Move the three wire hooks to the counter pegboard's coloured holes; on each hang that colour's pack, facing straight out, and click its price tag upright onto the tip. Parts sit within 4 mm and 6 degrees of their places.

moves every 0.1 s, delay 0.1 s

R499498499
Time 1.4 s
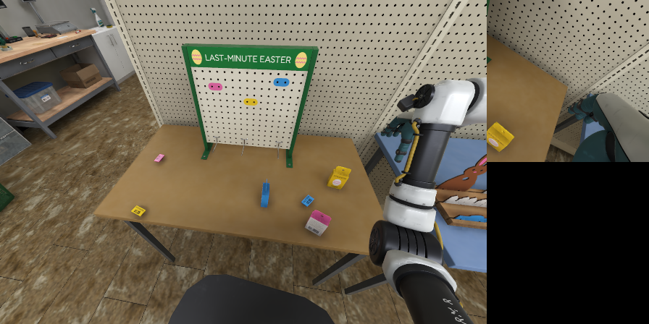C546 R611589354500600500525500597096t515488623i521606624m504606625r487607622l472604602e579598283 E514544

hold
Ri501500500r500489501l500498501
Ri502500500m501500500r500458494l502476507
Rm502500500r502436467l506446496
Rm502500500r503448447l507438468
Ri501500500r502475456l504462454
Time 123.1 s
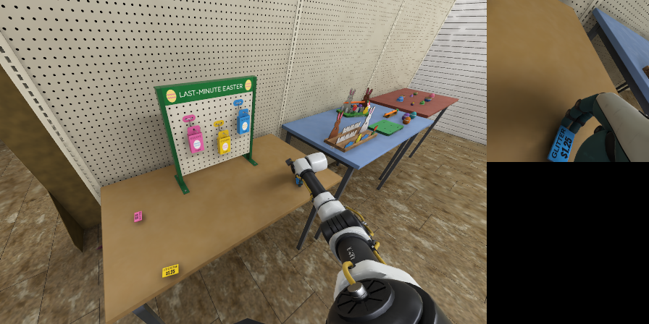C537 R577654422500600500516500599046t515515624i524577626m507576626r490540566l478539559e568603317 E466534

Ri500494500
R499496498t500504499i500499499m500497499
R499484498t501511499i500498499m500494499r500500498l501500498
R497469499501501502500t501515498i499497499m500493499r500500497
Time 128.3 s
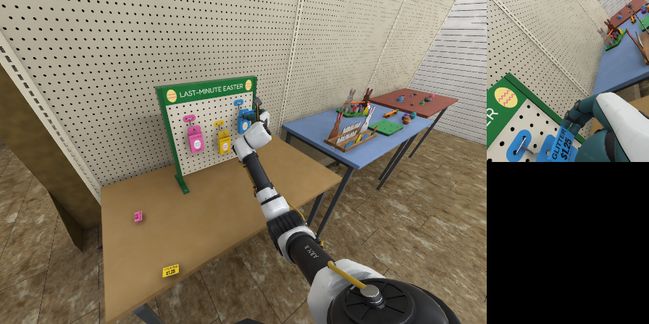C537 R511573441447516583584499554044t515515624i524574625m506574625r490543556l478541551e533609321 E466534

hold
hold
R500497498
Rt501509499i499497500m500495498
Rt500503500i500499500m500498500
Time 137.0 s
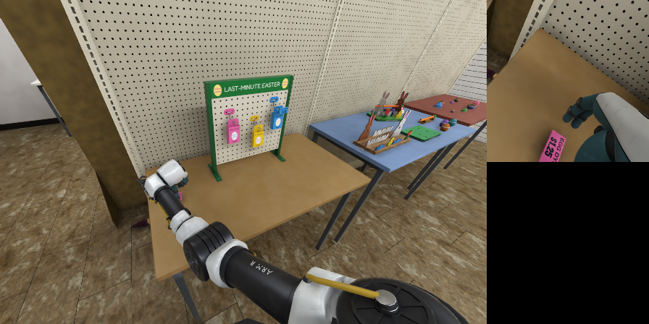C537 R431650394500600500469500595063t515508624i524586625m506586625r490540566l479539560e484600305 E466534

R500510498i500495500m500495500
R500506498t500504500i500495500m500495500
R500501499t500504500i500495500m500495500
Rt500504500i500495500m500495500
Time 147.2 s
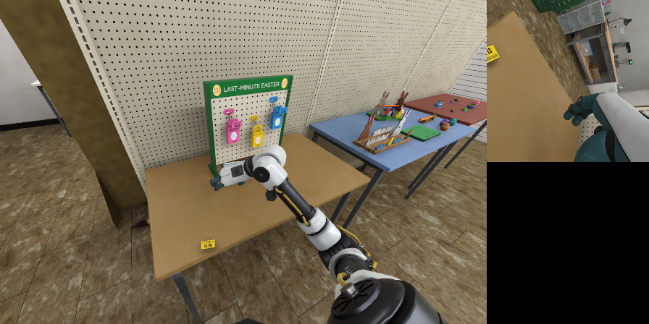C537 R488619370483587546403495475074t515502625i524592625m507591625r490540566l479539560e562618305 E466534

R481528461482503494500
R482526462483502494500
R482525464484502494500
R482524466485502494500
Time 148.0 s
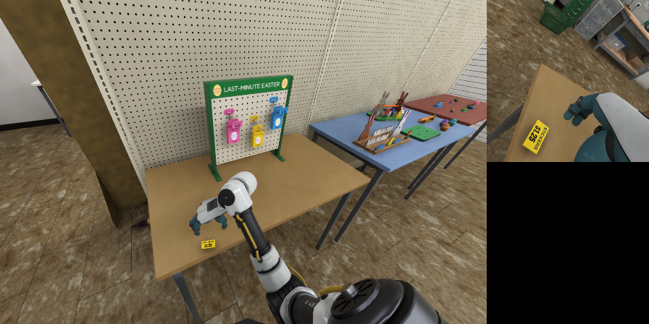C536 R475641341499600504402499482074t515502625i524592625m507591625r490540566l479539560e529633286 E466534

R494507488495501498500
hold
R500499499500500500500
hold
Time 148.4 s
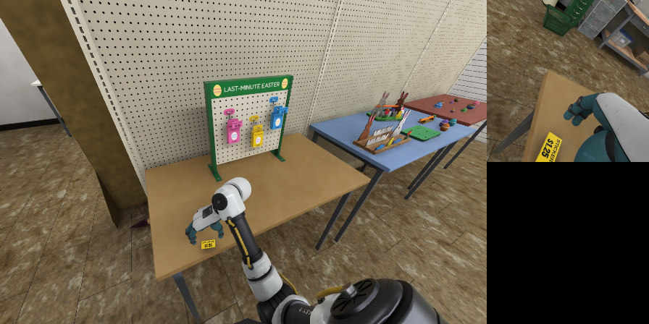C536 R473644338500600500401500483074t515502625i524592625m507591625r490540566l479539560e527634284 E466534

R500498499
hold
R499500499t500504500i500494500m500495500
R498507499
R498515499t500504500i500494500m500495500
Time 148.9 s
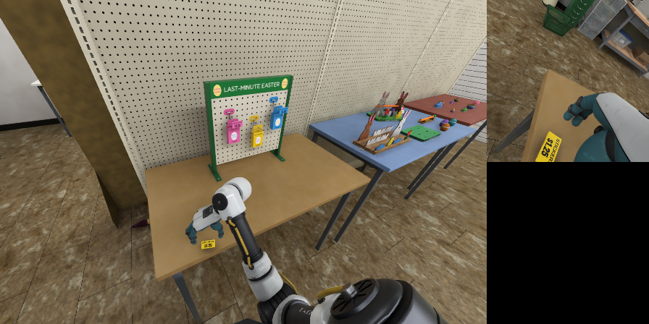C536 R473645338500600500401500483068t515505625i524587625m507588625r490540566l479539560e527634284 E466534

R498518499t500504500i500494500m500495500
R499516499t500504500i500494500m500495500
R499513499t500504500i500495500m500495500
R500511499t500504500i500495500m500495500
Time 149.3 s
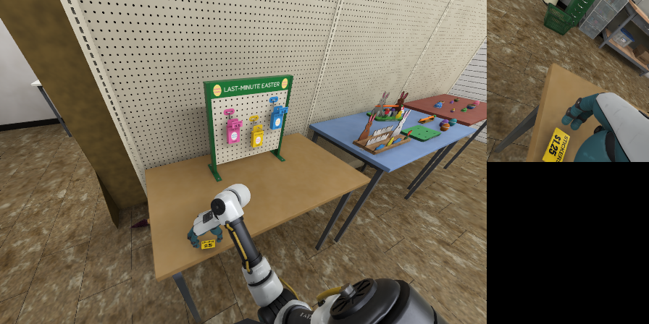C536 R473652338500600500401500483057t515509625i524580625m507582625r490540566l479539560e527635281 E466534

Rt500504500i500495500m500495500
R500501499t500504500i500495500m500495500
Rt500504500i500495500m500495500
Rt500504500i500495500m500495500
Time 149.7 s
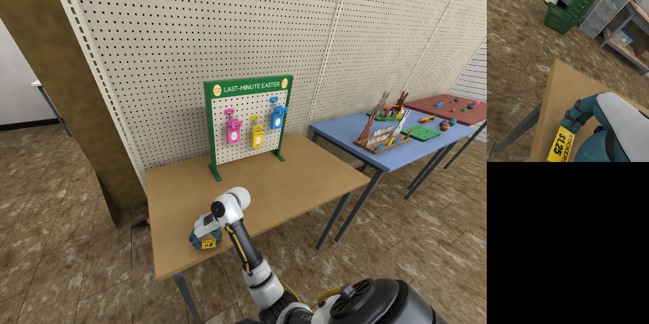C536 R473654338500600500401500483047t515513625i524575625m507576625r490540566l479539560e528635280 E466534

Rt500499500i499500500m500495500
Rm500498500
Rt500506500i499498500r500500499
R499496499t500512499i500495499m500498499r500500498l500500498
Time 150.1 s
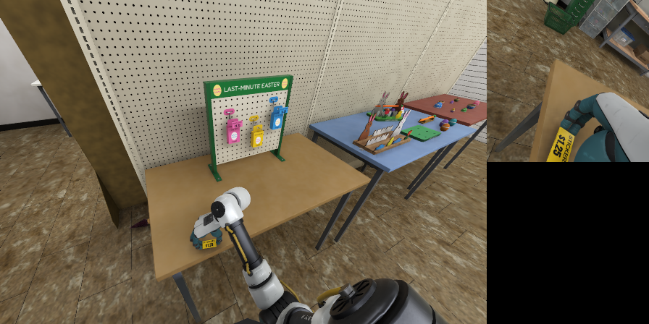C536 R473654338500600500401500483047t515512625i523574625m507574625r490540566l479539560e528635280 E466534

R500484500t500515498i500494499m500496499r500500497l501500497
R501471503502500501500t501512498r500500497
R505466516506500502500t501512498i499493499m499493498r500500497l501501497
R510468529510499503500r500500497
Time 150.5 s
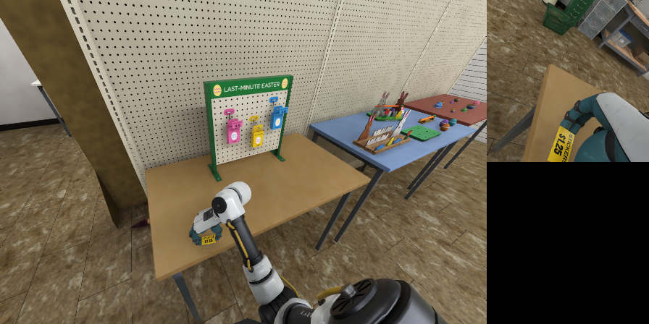C536 R474645341499600504401499483044t515515624i524574625m507574625r490540562l479540557e529634285 E466534

R514472540513498504500r500500497l500500498
R516477544515497505500r500500497l500500498
R517479546516497505500
R518478545516497506500t501513499m500494499r500501497l500501498
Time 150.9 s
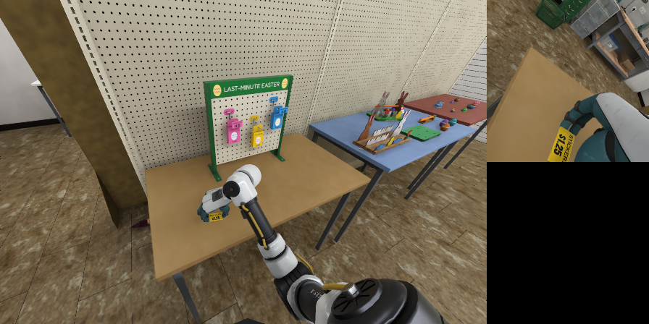C537 R480635360492597523402497479044t515515624i523573625m506574625r491540559l479540554e541628298 E466534

R519477545517497506500
R521478544517497506500
R522477543518497506500r499501499l500501498
R523477542518497506500
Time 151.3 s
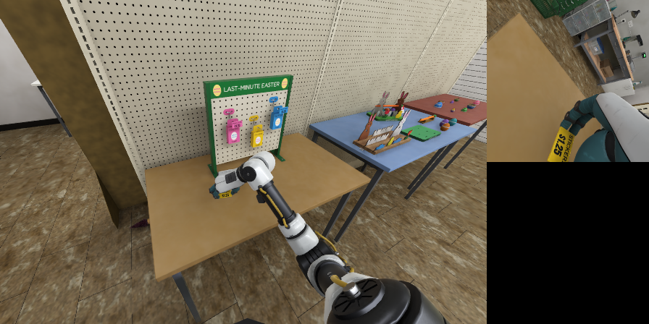C537 R488626379483588545404495474044t515515625i523573625m506574625r490541557l479541552e557619307 E466534

R524477542519497506500
R526477542519497506500t501513498r500502499
R527477540519497506500
R529476539520497507500
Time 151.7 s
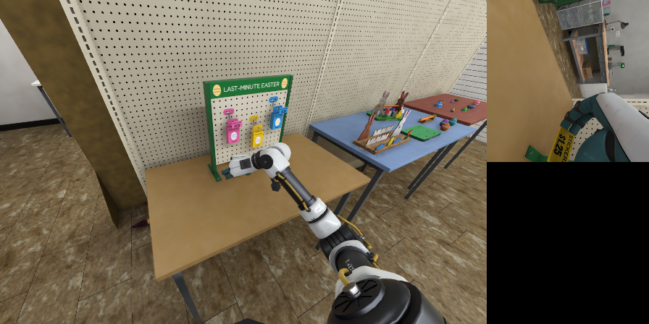C537 R498617397474571565405495468044t515515625i523573625m506574625r490542556l478542551e571608312 E466534

R530476537520497507500
R532476536520497507500
R534475535520497507500
R535475534521497507500
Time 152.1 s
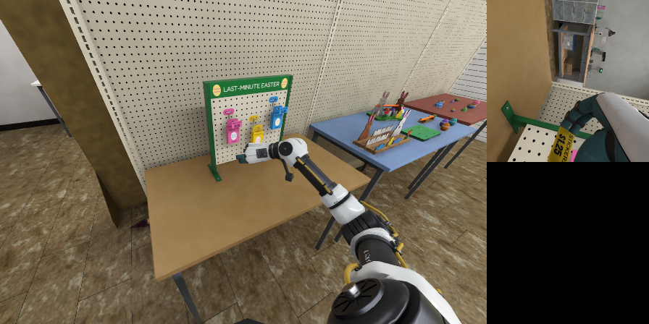C537 R511607413465548580407495462044t515515624i523573625m506574625r490543556l478542551e582596314 E466534

R535476532521497506500
R536476529521496506500
R534477527519496506500
R528480525517497506500
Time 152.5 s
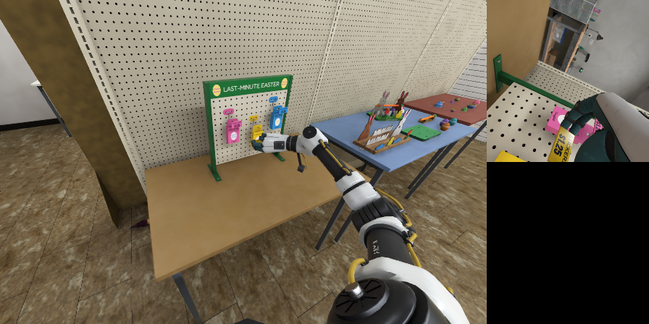C537 R526596427458521588410498457044t515515624i523573625m506574625r490543556l478542551e583588317 E466534

R514486524512498504500
R500493522507499502500
R494497514
hold
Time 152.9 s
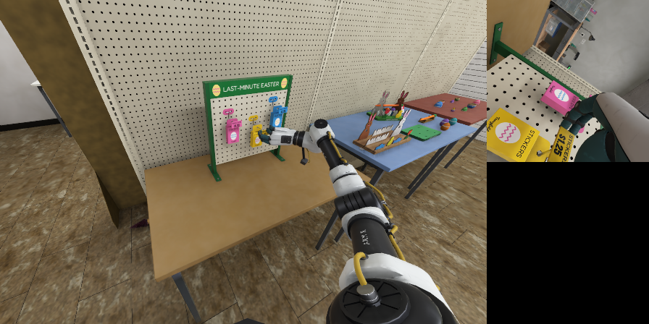C537 R529593436455508589411500455044t515515624i523573625m506574625r490543556l478542551e573587324 E466534

hold
hold
hold
hold
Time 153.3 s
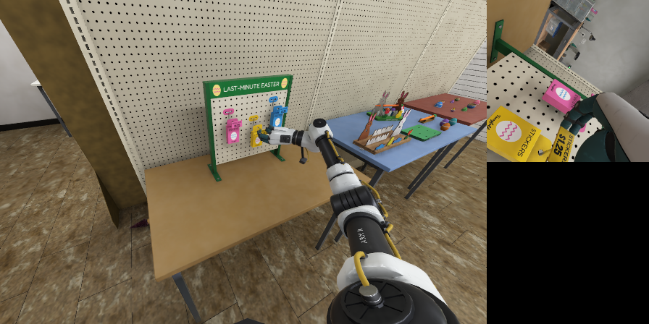C537 R529593436456508589410500455044t515515624i523573625m506574625r490543556l478542551e573587325 E466534

hold
R498498500
R497498502500501501500
R496498503
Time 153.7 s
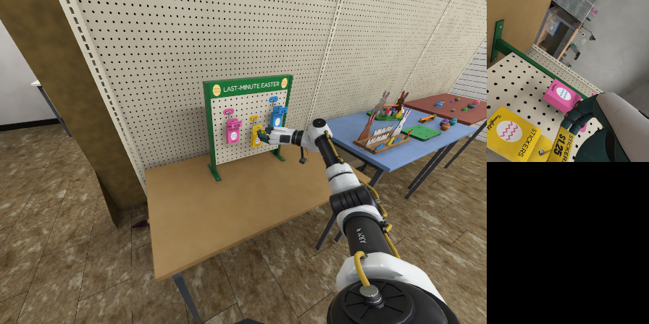C537 R529593437456508589410499456044t515515624i523573625m506574625r490543556l478542551e571587325 E466534

R496498503
R496498502
R497498502
R498498502
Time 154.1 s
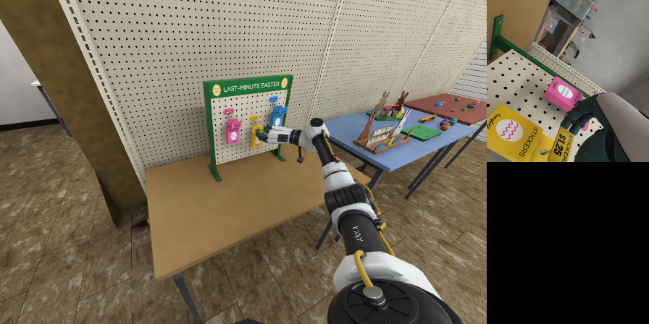C537 R527593439456508590410499456044t515515624i523573625m506574625r490543556l478542551e569587327 E466534

R498498503
R497498503
R497498503
R497498502
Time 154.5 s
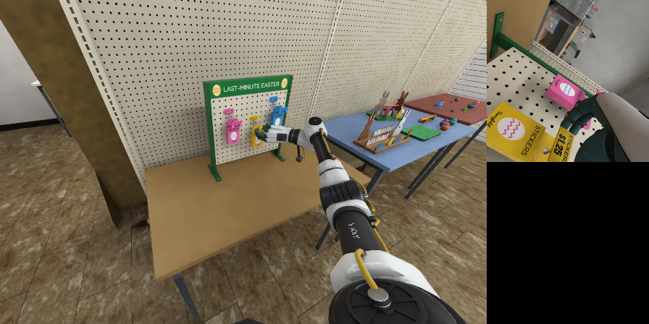C537 R527593441456508590410499456043t515515624i523573625m506574625r490543556l478542551e565585329 E466534

R498498501
hold
hold
R500498497500500501500
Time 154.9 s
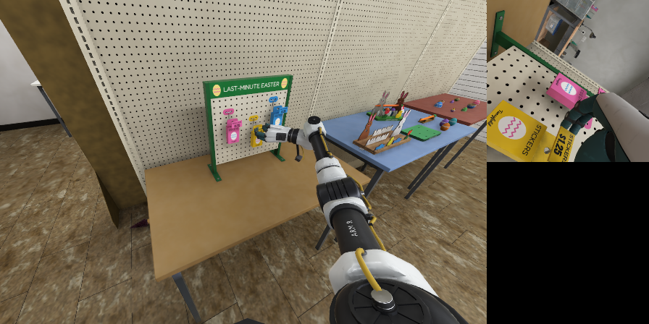C537 R526593442456508589410499456043t515515624i523573625m506574625r490543556l478542551e564585330 E466534

hold
R501498497
hold
R500498497
hold
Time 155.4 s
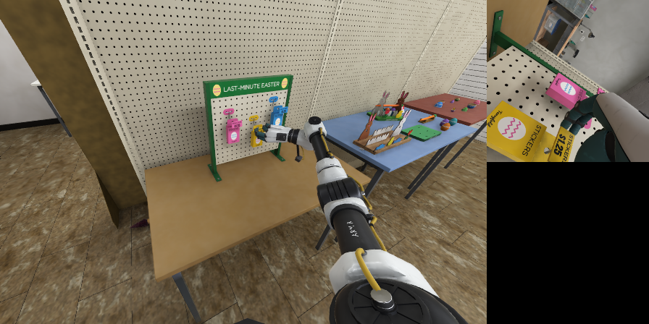C537 R526593441456508589410498456044t515515624i523573625m506574625r490543556l478542551e564585330 E466534

hold
R500498497501500500500t500506499i500496499m500497499
Rt500499500i500499500m500499500
Rt500498500i500502500m500502500
Rt500496500i500505500m500504500
Rt500492500i500512500m500512500r500499502l500499501
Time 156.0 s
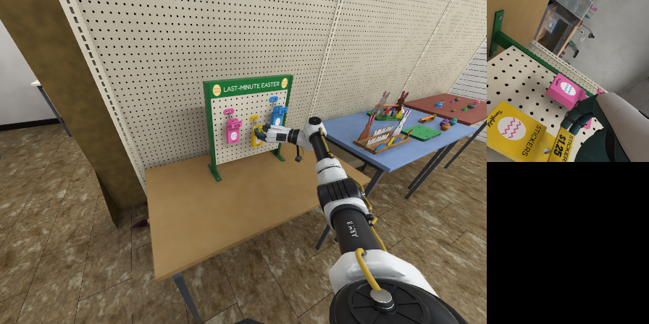C537 R526593441456507589410499456047t515513624i523575625m506575626r490543556l478542551e564585330 E466534

Rt500494500r500497503l501497503
Rt500498500i500506500m500507500r500498506l501498505
Rr500499504l500499504
hold
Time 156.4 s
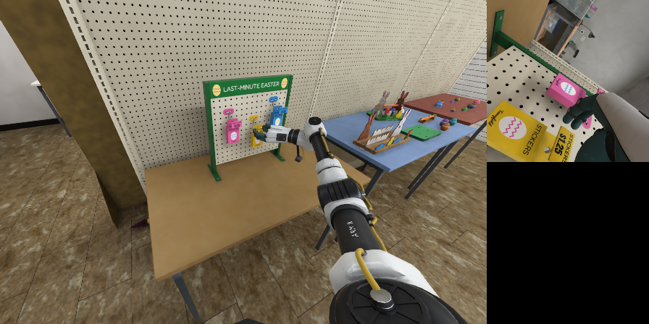C537 R526593441456507589410499456063t515507624i523585625m506586626r490540560l479539554e564585330 E466534

Rr500500502l500501503
R502497494
R505497488r500500502l501500502
R511496480r500500502l500500501
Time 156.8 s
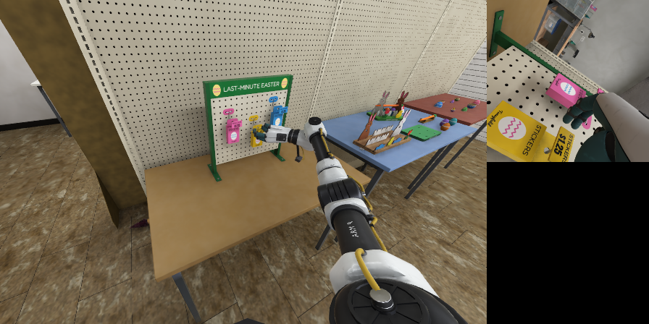C537 R527593440456507589410498456062t515508624i523585625m506586626r490540563l478540558e567586328 E466534

R516496473r500500502l500500501
R522496470r500500502l500500501
R528497471
R528497476r500500501
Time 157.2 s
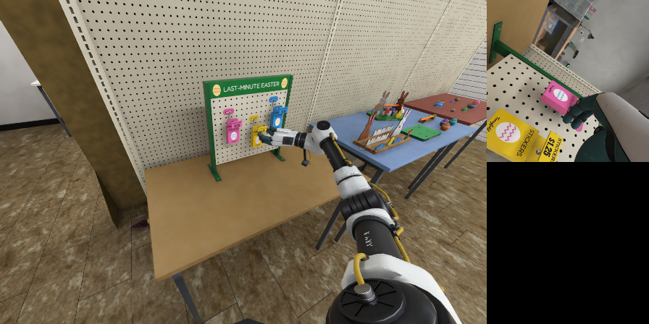C537 R534593430456507590410499456062t515508624i523585625m506586626r490540565l478540559e585585318 E466534

R524498482l501499501
R516498488
hold
hold
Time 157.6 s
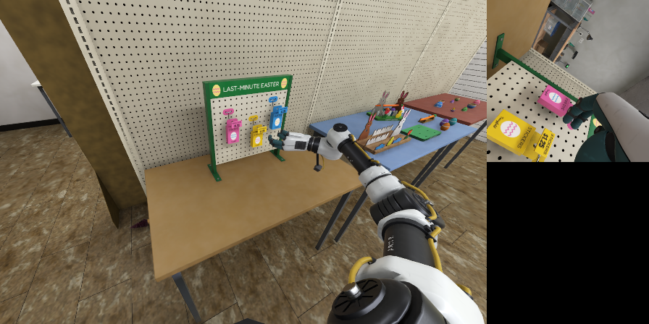C537 R543593425456507590410499456062t515508624i523585625m506586626r490540566l479539560e592579314 E466534

R499498498
hold
hold
hold
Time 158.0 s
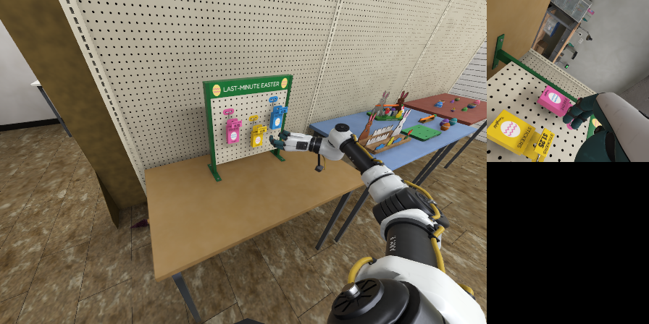C537 R543593424456507589410499456062t515508624i523585625m506586626r490540566l479539560e592579314 E466534

hold
hold
R500497498
hold
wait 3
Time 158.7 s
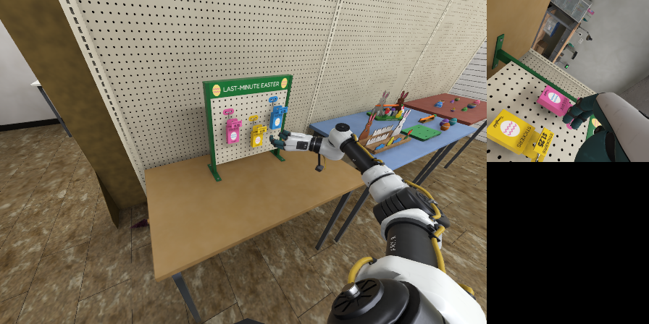C537 R543593424456507589410499456062t515508624i523585625m506586626r490540566l479539560e592579314 E466534

hold
hold
hold
hold
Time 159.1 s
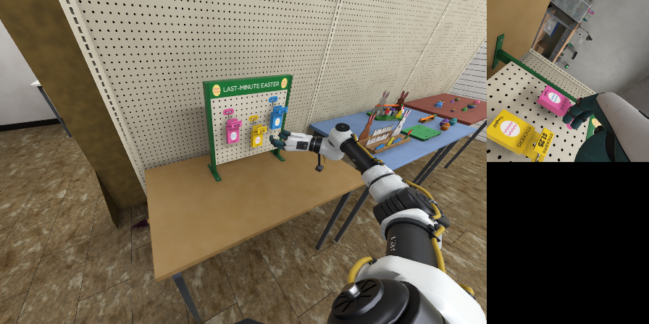C537 R543593424456507589410499456062t515508624i523585625m506586626r490540566l479539560e592579314 E466534

hold
hold
hold
hold
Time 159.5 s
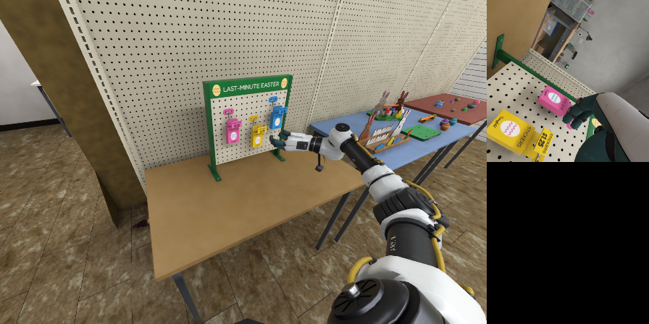C537 R543593424456507589410499456062t515508624i523585625m506586626r490540566l479539560e592579314 E466534

done
